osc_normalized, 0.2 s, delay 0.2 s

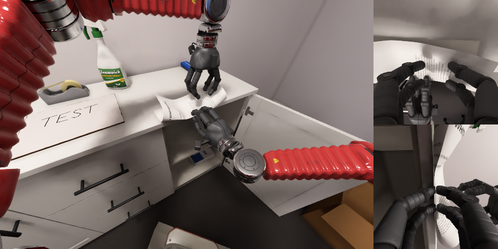R 548 82 823, 71 70 0, 0 0 100, 0, tips 18 -6 146, 18 7 146, -18 7 146, -18 -6 146. L 611 84 882, -1 1 -100, 70 -71 -1, 38, tips 18 28 146, 18 -26 146, -18 -27 146, -18 26 146. Head 16 44. Camera 190 23 1119, 69 20 -70, 28 -96 0

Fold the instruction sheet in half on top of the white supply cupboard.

[0.000, 0.000, 0.000, 0.000, 0.000, 0.000, 1.00, 0.000, 0.000, 0.000, 0.000, 0.000, 0.000, 0.000, 0.000, 0.000, 0.000, 0.000, 0.000, 0.075, -0.086, -0.095, 0.000, 0.000, 0.000, 0.36, 0.000, 0.000, 0.000, 0.000, 0.000, 0.000, 0.000, 0.000, 0.000, 0.000, 0.000, 0.000, 0.000, 0.000]
